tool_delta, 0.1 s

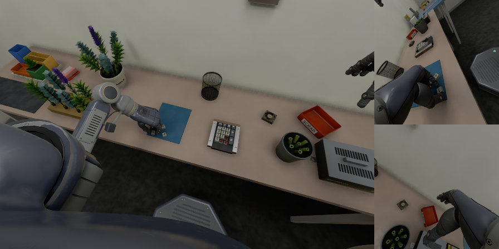R 443 304 300, 0 100 0, 30 0 95, 96, tips 15 -12 123, 21 106 124, 4 106 125, -13 107 122, -28 104 102. L -144 589 322, 0 100 0, -100 0 6, 9, tips 15 -30 124, 15 -65 125, 6 -43 74, -10 -40 66, -22 -39 59. Base. Head 17 59. Camera 1468, 0 86 52, 100 0 0

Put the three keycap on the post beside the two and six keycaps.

R500500500500500500500 L500500500500500500494t500496500i501505500m500500500r499500500l500500500 B500500500 E500500
